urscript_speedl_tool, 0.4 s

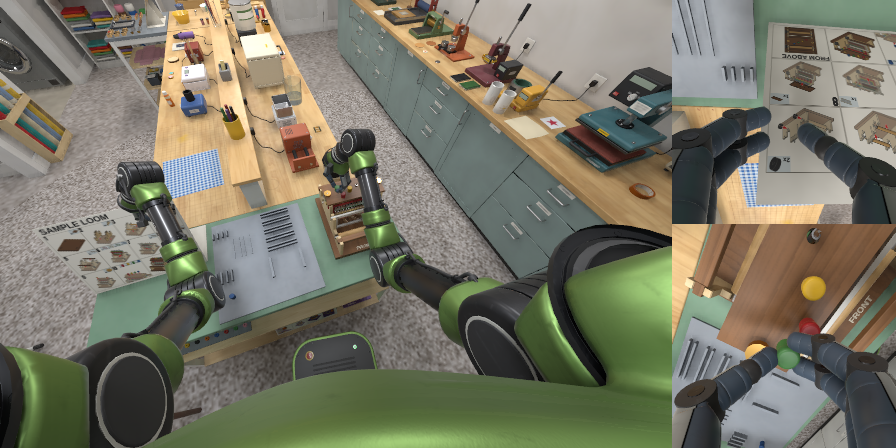R 3 637 553, 0 100 -2, 81 -1 -58, 8, tips 0 -12 144, 12 11 146, -12 13 146. L -588 643 414, -10 98 14, -95 -6 -31, 21, tips 0 20 145, 12 -19 147, -12 -19 147. Base. Camera 899, 0 85 52, 100 0 0

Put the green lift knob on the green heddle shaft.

speedl(in_tool([0.145, 0.039, 0.009, 0.00, 0.01, 0.62]), a=5) # right
rq_move(255) # right
set_thumb([0.000, 0.000, 0.000]) # right
set_index([0.000, 0.000, 0.000]) # right
set_middle([0.000, 0.000, 0.000]) # right
speedl(in_tool([0.000, -0.001, 0.000, 0.00, 0.00, 0.00]), a=5) # left
rq_move(211) # left
set_thumb([0.000, 0.000, 0.000]) # left
set_index([0.000, 0.000, 0.000]) # left
set_middle([0.000, 0.000, 0.000]) # left
set_base([0.000, 0.000, 0.000])
